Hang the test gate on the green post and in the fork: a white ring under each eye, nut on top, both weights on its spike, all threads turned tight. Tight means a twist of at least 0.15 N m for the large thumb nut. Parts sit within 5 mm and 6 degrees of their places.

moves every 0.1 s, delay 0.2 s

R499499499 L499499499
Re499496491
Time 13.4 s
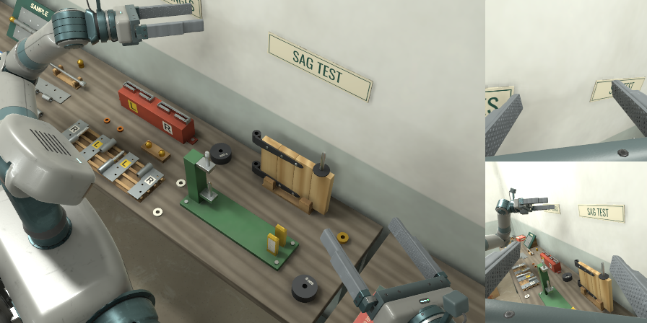C551 R547698372463507592589530534128e546769286 L475691506597507524525465410128e354743517

Re496490476
Re493483464
Re491478457
Re491474458
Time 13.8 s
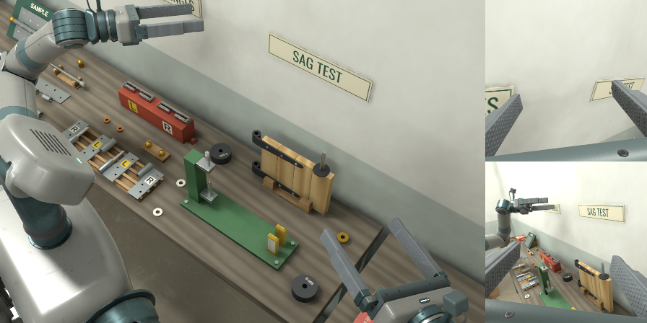C551 R547698373463507592589530534128e545768283 L475691506597507524525465410128e354743517

Re490472458
Re490470460
Re490468462
Re492473471
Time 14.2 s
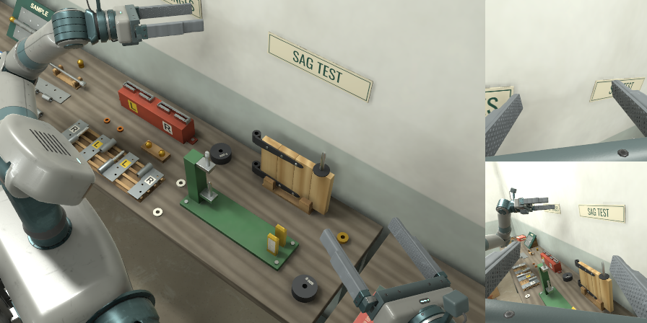C551 R547698372462507592589530534128e541758266 L475691506597507524525465410128e354743517

hold
hold
hold
hold
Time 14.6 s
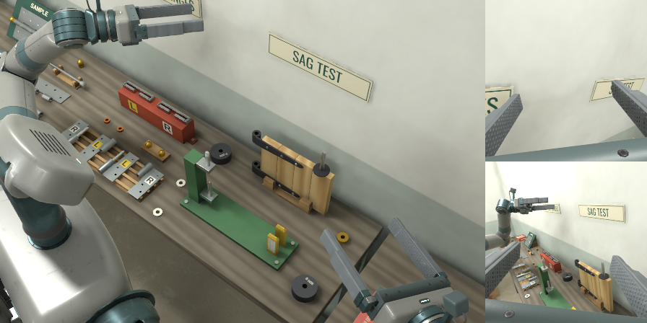C551 R547698372463507592589530534128e539752259 L475690506597507524525465410128e354743517

hold
B499500501
B495498510
B487495526
B478492544
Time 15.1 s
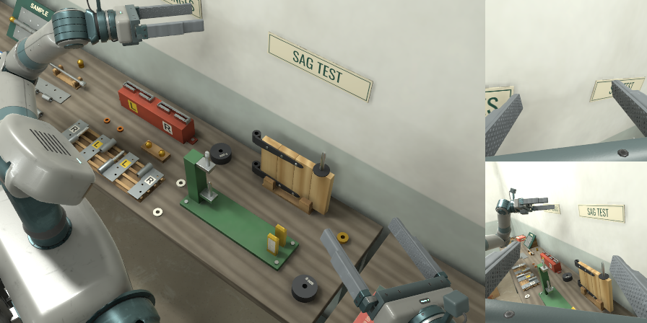C551 R547698373462507592589530534128e539752259 L475691506597507524525465410128e352743516

B471490556
B469488561
B470488560
B474490552
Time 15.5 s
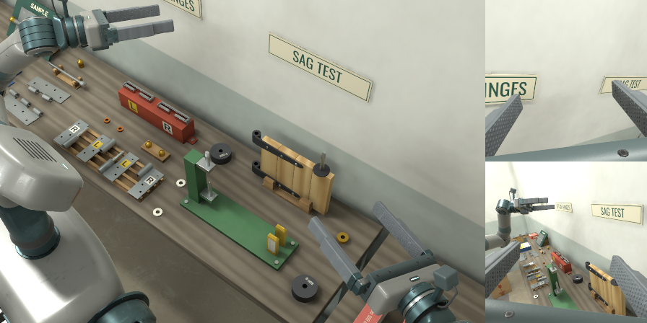C551 R538697382450507586584530546128e547752270 L448690504593507537537465414128e323743495

B482493538
B491497519
hold
hold
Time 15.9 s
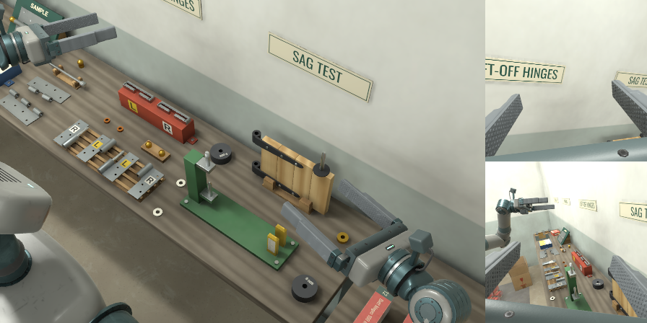C551 R528697390439507579577530557128e552752279 L423690498587507549549465420128e303743477

hold
hold
hold
hold
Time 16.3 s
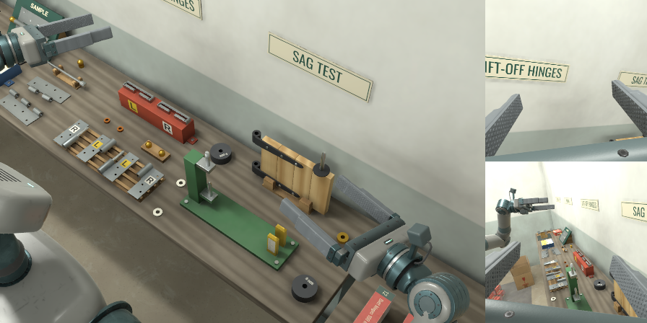C551 R529698391439507579576530557128e552752279 L423691499587507550549465420128e303743477

hold
hold
hold
hold
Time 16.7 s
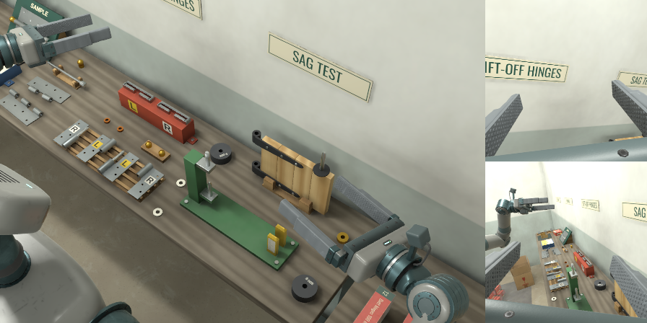C551 R529698391439507579577530557128e552752279 L423691499587507550549465420128e303743477

hold
R498500500
R497500501
R495501504499499500500
R493502506499499499500
R491503509498499499500e505498512
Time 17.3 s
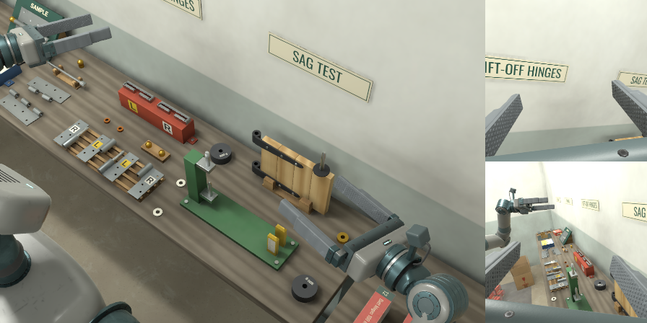C551 R528698391439507579576530557128e552752279 L423691499587507550549465420128e303743477

R488504512498499499500e505499514
R485504514497498498500e507499517
R483505516497498498500
R480506518496497497500
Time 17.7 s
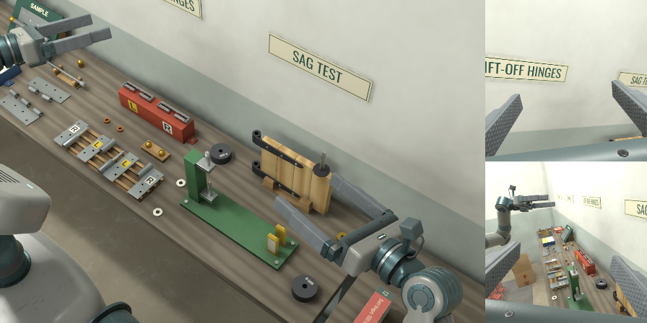C551 R526699394438509578576531557128e554751283 L423691499587507550549465420128e303743477

R478507520496497497500
R475507521496497496500
R473508522496497496500
R470508522495497495500e510488527
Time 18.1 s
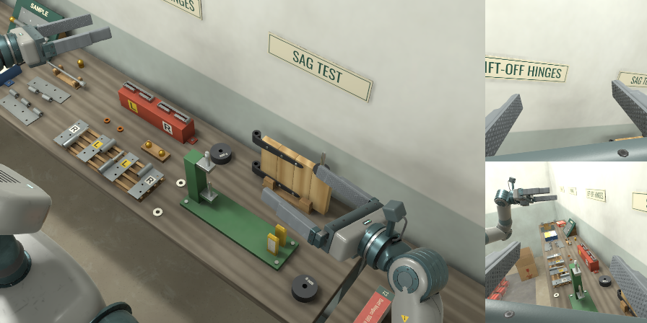C551 R520701401435515575575531559128e557749290 L423691499586507550549465420128e303743477

R468509522495497494500e510485528
R467509522495497493500e510482529
R466509522495497492500e510480531
R465510521495497492500e510477530
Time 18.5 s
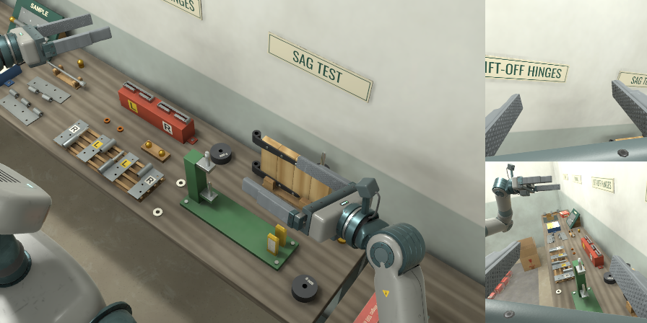C551 R512704407434521572575530559128e559746296 L423691499586507550549465420128e303743477

R465511519495497491500e509475530
R465512517495497490500e509473528
R467512516495498490500e508472527
R468513514495498489500e507469527
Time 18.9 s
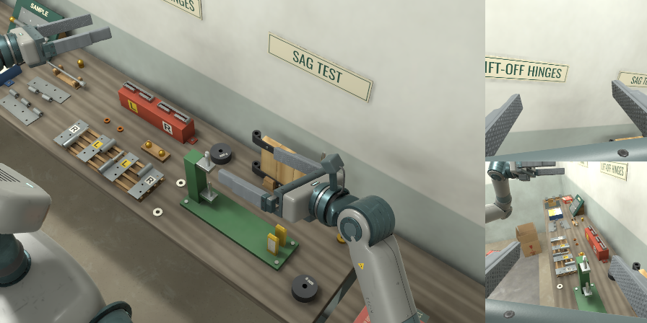C551 R499708416434533567575527561128e564737308 L423691499586507550549465420128e303743477

R469513513496499489500e505466526
R471514511496499488500e505466523
R474515509496499488500e503466523
R477515507496500488500e502466521
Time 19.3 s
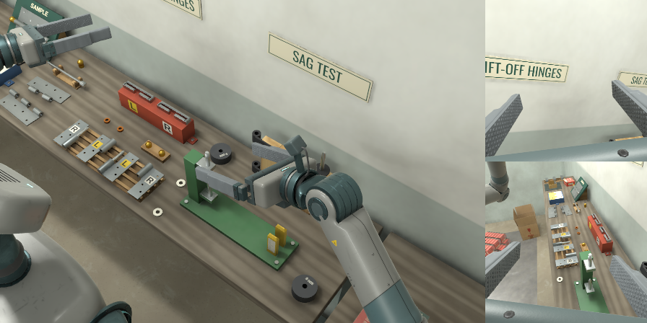C551 R489712421437544564576521561128e566727316 L423691499586507550549465420128e303743477

R481515506497500489500e501466518
R484514505497500489500e500465514
R486514503498500489500e499468513
R489513502498501490500e498469511
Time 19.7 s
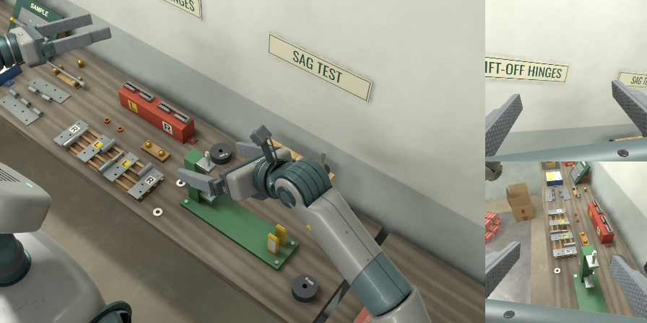C551 R482717424443554561578514560128e566716322 L423691499587507550549465420128e303743477

R491512501498501491500e497471510
R493511500498501492500e497472507
R495510500498501492500e497474507
R497508500499501493500e497478505
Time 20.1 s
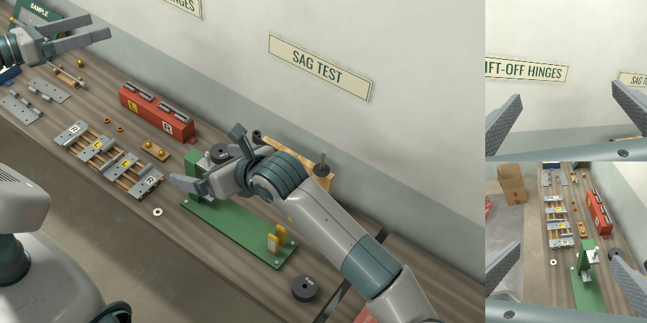C551 R479722426450562560580507560128e566706325 L423691499587507550549465420128e303743477

R498507499499501494500e497483505
R499505499499501495500e498487504
R499504499e498489503
R500502499500500497500
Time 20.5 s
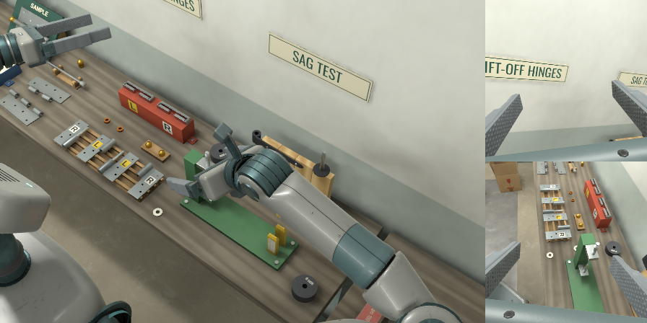C551 R477725426455567560581502559128e565700327 L423691499587507550549465420128e303743477

hold
R500500498500500499500
hold
hold
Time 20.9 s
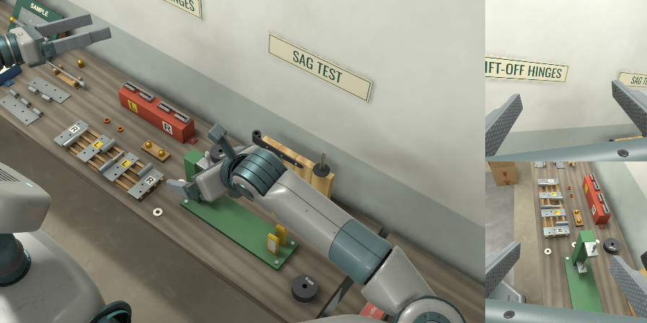C551 R477726426457568559581500558128e564698327 L423691499587507550549465420128e303743477

hold
hold
hold
R499499498
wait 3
R495505502500500500460
R488513507500500500460
R479525513500500500460
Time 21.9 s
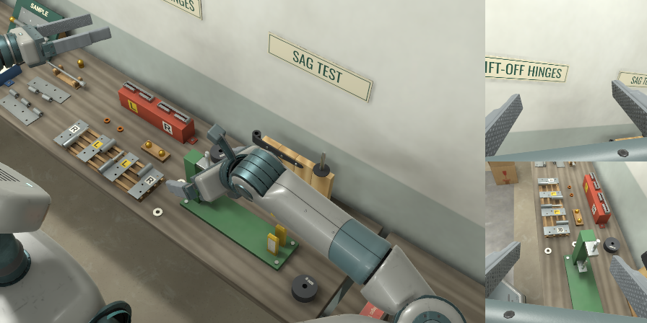C551 R477726426457568559581500558127e564697327 L423691499587507550549465420128e303743477

R471535519500500500460
R465542523501500500464
R462547525e489522556
R461548525
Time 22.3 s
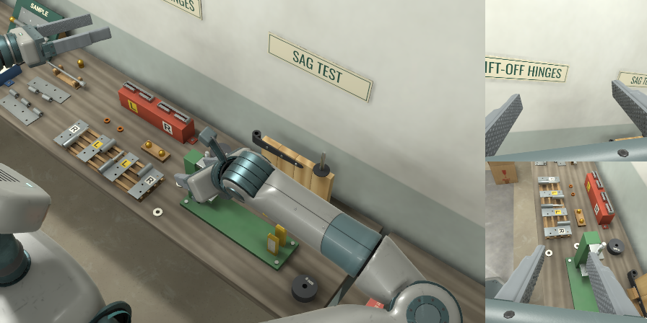C551 R471734431457569559581500558038e563701339 L423691499587507550549465420128e303743477

R460548525
R460548525
R461549525
R464552524e476545548
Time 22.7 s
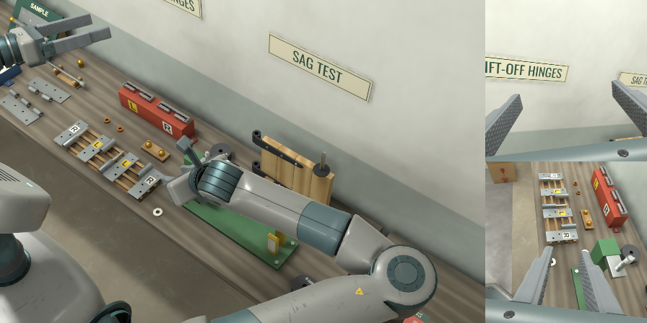C551 R458750440457568559581500558038e559711358 L423691499586507550549465420128e303743477

R468555521
R476556515
R483555510
R490547505e490541505
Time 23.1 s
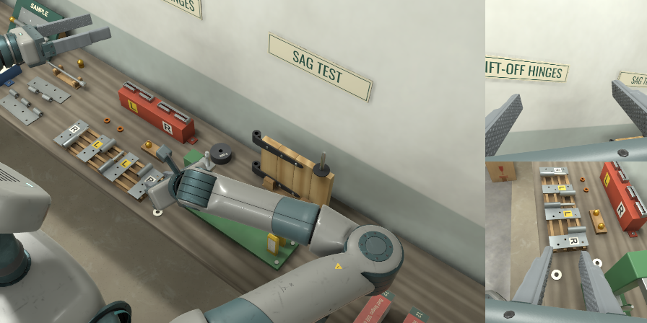C551 R447767448457568559581500558038e552726372 L423691499587507550549465420128e303743477

R495535502
R498521500500500500500
hold
hold
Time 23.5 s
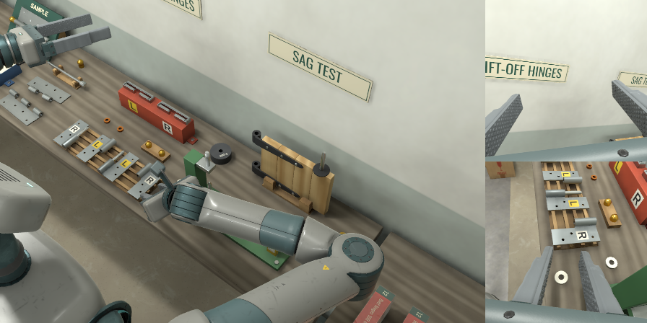C551 R444781450457568560581500558038e549737374 L423691499587507550549465420128e303743477

hold
hold
R501509498
R501519498
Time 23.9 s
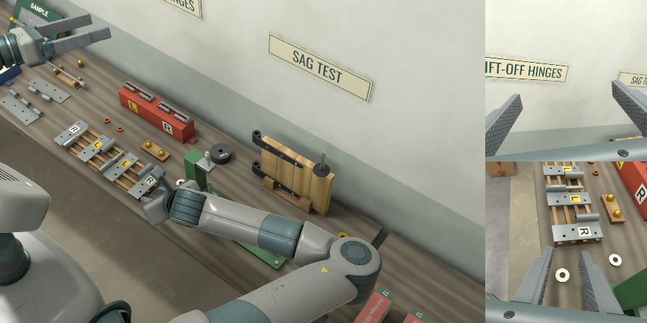C551 R444783450457568559581500558038e549738374 L423691499587507550549465420128e303743477

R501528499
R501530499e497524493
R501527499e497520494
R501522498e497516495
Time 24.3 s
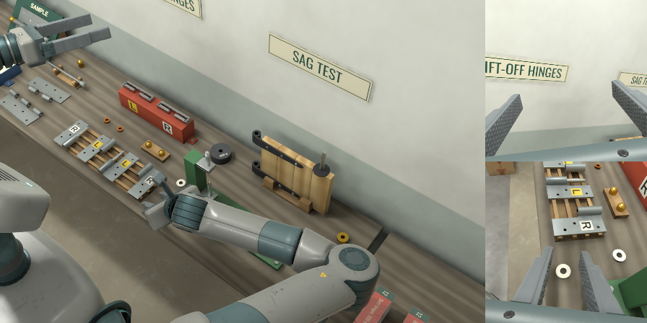C551 R444789450457568559581500558038e548742372 L423691499587507550549465420128e303743477

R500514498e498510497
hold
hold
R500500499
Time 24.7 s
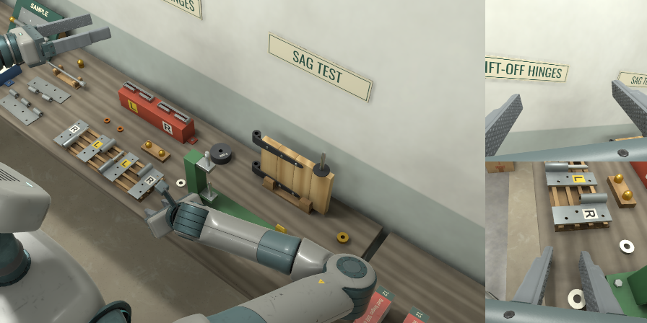C551 R444796450457568559581500558038e548748370 L423691499587507550549465420128e303743477

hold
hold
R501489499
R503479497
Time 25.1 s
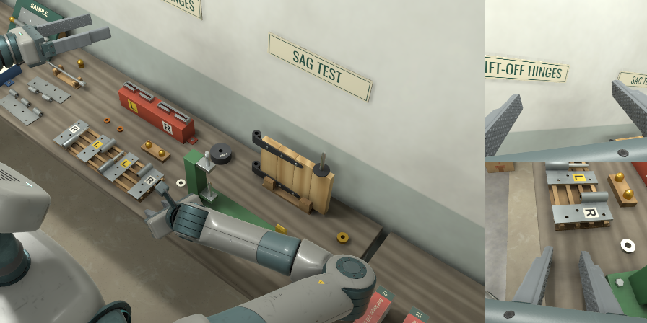C551 R444797450457568559581500558038e548748370 L423691499587507550549465420128e303743477

R511466492500498500500
R522461486500496500500e523456482
R535467479500493500500e532450464
R544478475500491500500
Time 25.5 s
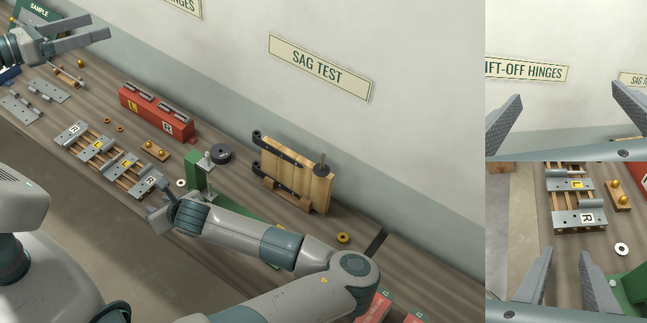C551 R447788449456568559580500560038e551741369 L423691499587507550549465420128e303743477

R541488476500492500500
R532493481500494501500
R519497488
R509498494500498500500
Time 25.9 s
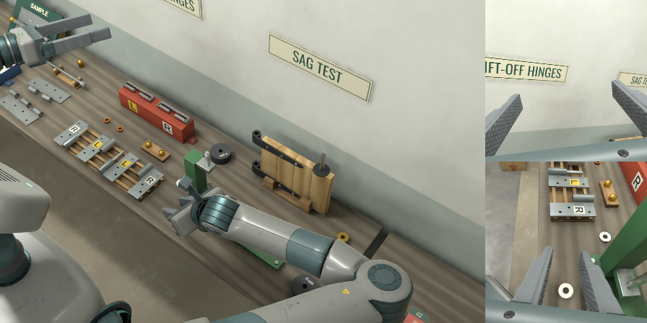C551 R459783441452568555575500566038e560729354 L423691499587507550549465420128e303743477

hold
hold
hold
R503510497
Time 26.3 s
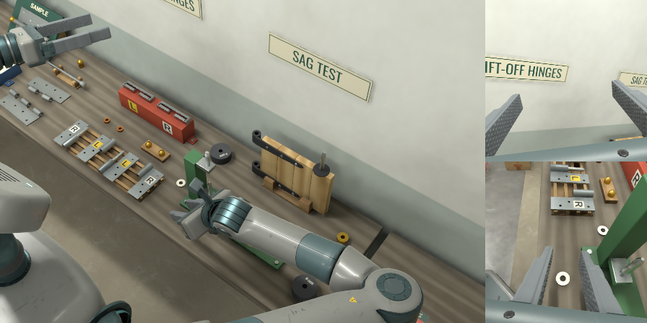C551 R462783440451568554574500568038e561727351 L423691499587507550549465420128e303743477

R504520496e501512494
R505530496e499519494
R504532498e499520495
R502529498
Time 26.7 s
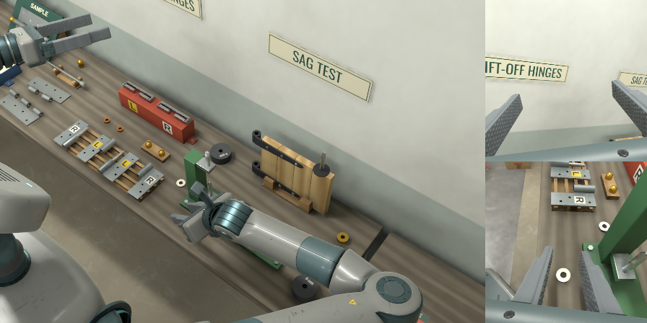C551 R462788439451568554574500568038e561730350 L423691499587507550549465420128e303743477

R500523498
R500515498
hold
hold
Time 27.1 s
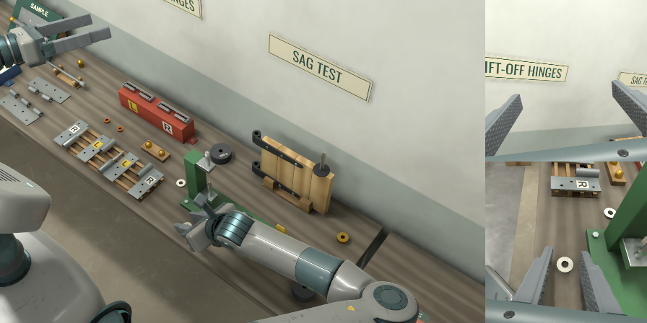C551 R463796439451568554574500568038e560735349 L423691499587507550549465420128e303743477

R500500499
hold
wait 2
R500499499500500500481
hold
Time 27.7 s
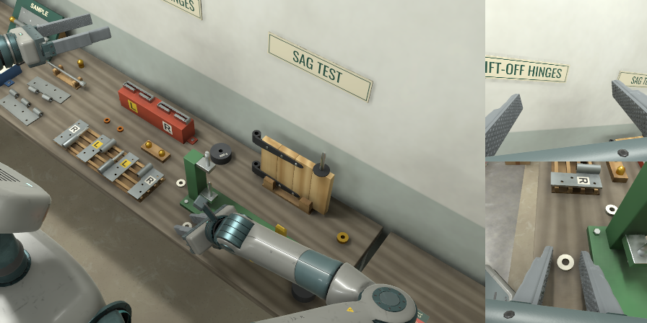C551 R463797439451568554574500568038e560737349 L423691499587507550549465420128e303743477

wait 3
R500499499500500500495
hold
hold
R500491499
R501480499
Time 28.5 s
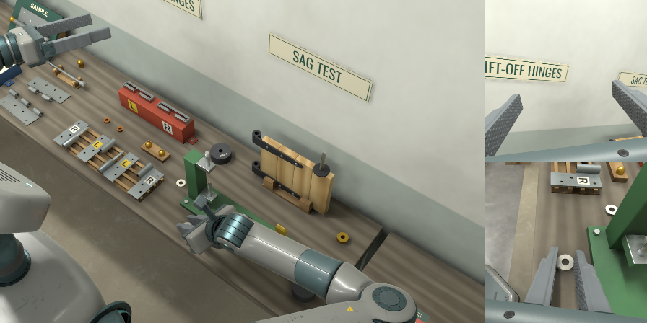C551 R463797439451569554574500568023e560737349 L423691499587507550549465420128e303743477

R502464499e505471501
R504453500e507462499
R513446502501499501500e508453492
R524446505502498501500e509450484
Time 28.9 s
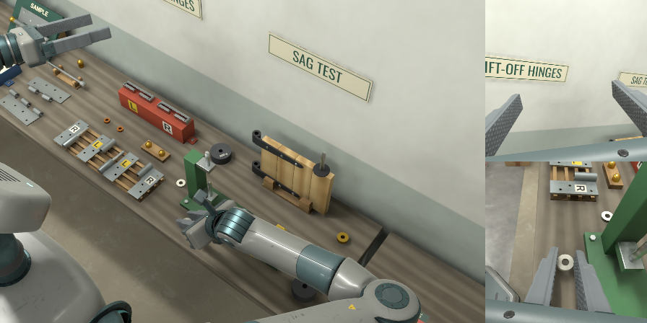C551 R464790439451568554574500567023e561733349 L423691499587507550549465420128e303743477

R538453509502498502500
R547461512502498503500
R546471517503498503500
R538479521503498503500
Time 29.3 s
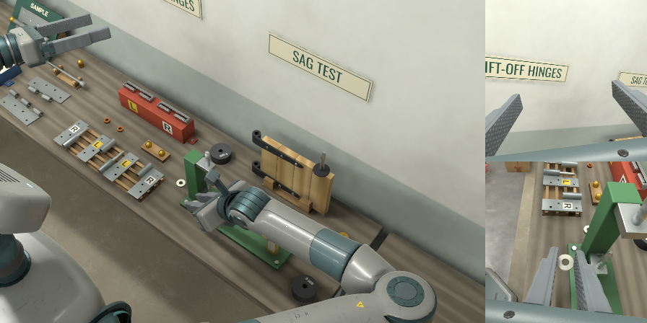C551 R474773442449567554572500569023e564715342 L423691499587507550549465420128e303743477

R521488521
R505496518
R497499512
hold
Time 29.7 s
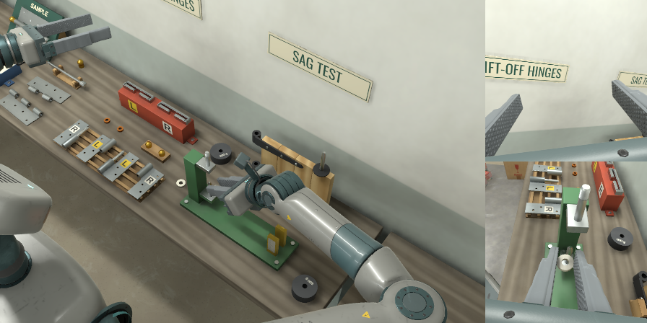C551 R483768448446564554571500570023e564714340 L423691499587507550549465420128e303743477

hold
hold
hold
hold
R495500502
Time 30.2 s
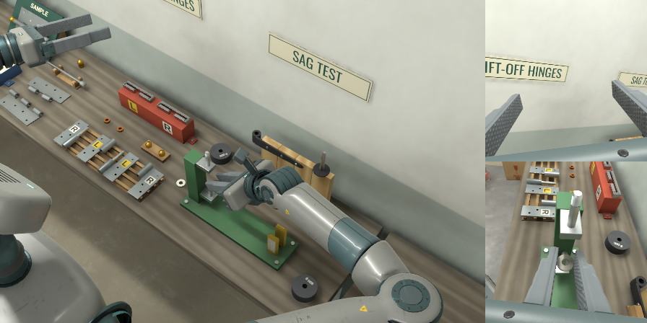C551 R482768450446564555571500570023e564714342 L423691499587507550549465420128e303743477

R491500506e496497514
R488501509
R488501509
R491503506500500499500
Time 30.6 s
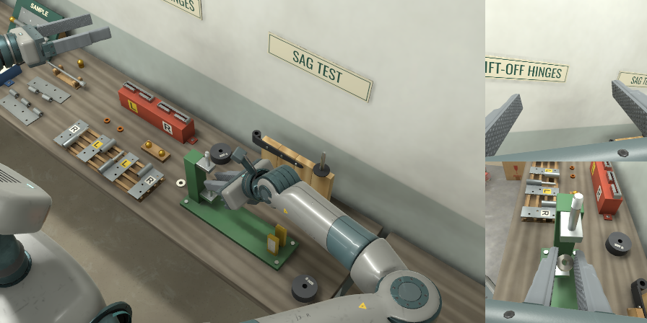C551 R480768452446564554571500570023e563714345 L423690499587507550549465420128e303743477

R495505503
R498507501499500498500
R500508499498500498500
R500510499498500498500
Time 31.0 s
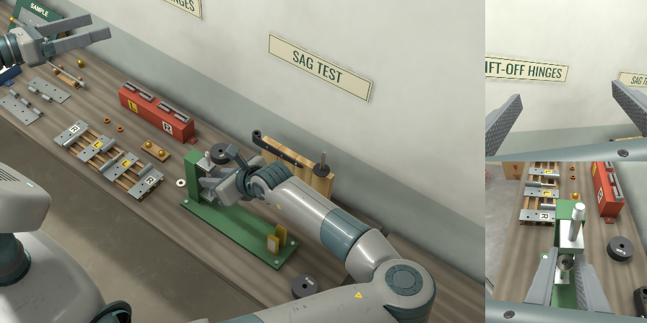C551 R478770454447565554571500570023e562714348 L423691499587507550549465420128e303743477

R500511499497500498500
R499516499498500498500
R499519499
R500522498
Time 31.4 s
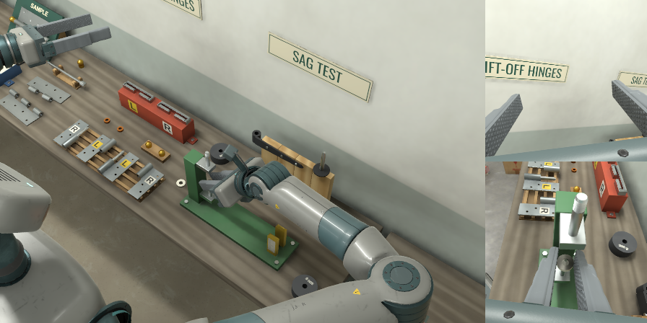C551 R478773454448567552571500570023e562714350 L423691499587507550549465420128e303743477

R500521498
R500518498e500509501
R500514499
R500508499
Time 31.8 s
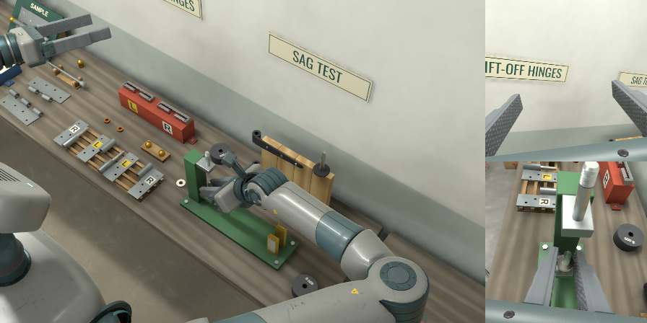C551 R478780454449568552571500570023e561717351 L423691499587507550549465420128e303743477

hold
hold
hold
R500499498500500500511
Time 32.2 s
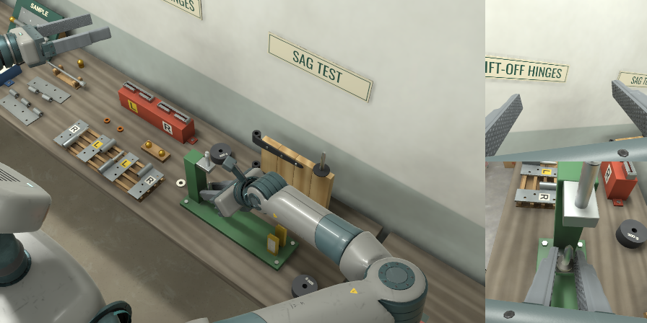C551 R478783454449568552571500570023e561719352 L423691499587507550549465420128e303743477

hold
hold
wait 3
R505493494500500500512
R511485489
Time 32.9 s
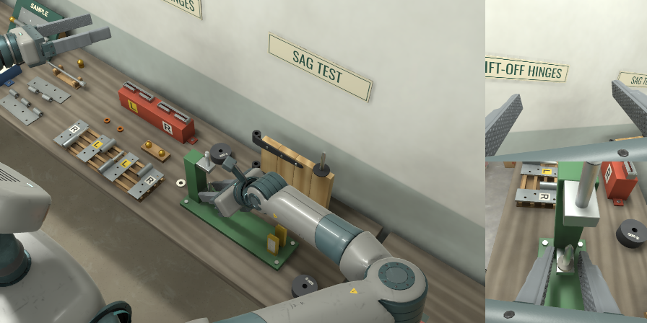C551 R478783454449568552571500570034e561719352 L423691499587507550549465420128e303743477

R521474481
R529465477500500499500
R538459482499499498500
R545457492497498496500
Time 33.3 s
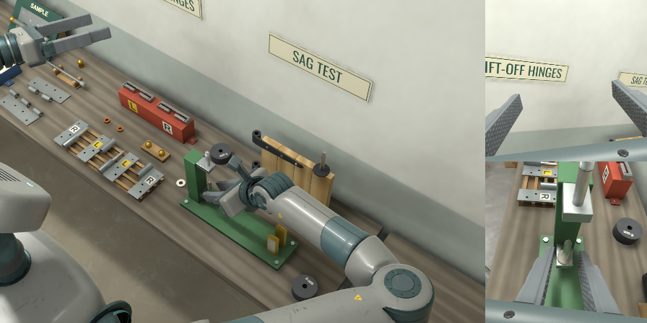C551 R483777449449569552571500570047e563716344 L423691499587507550549465420128e303743477

R550459505496496495500
R552461515495495493500e498478504
R554463521494495492500e495477515
R554463523494496492500e493477521
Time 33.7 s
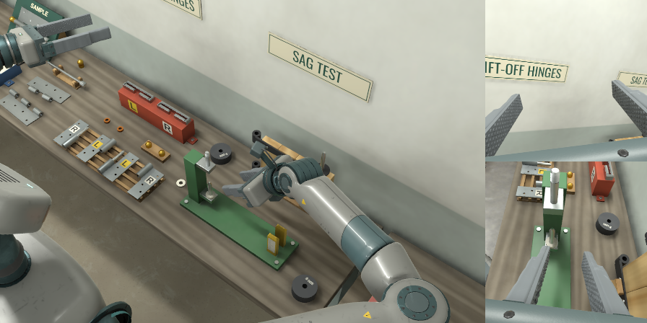C551 R499764449451573548569499572046e564709338 L423691499587507550549465420128e303743477

R554464523494496492500e491478526
R553466524495496492500e489479530
R545478527495496492500
R535492529495497492500
